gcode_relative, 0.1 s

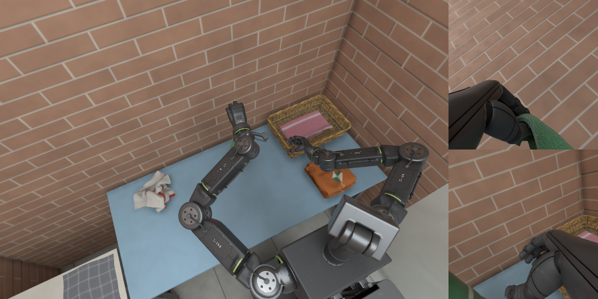R 534 -192 288, 55 67 -50, 77 -64 0, 44, tips 12 11 105, 17 67 106, 3 68 105, -11 68 102, -24 70 92. L 639 23 569, 80 -18 -57, -56 12 -82, 0, tips 12 -29 105, 18 -40 105, 6 -42 107, -10 -38 102, -24 -40 92. Base. Camera 41 291 1328, 50 -16 -85, -42 -91 -7

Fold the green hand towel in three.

T1 G91 G1 X0.0 Y0.0 Z0.0 A0.0 B0.0 C0.0 S44.1
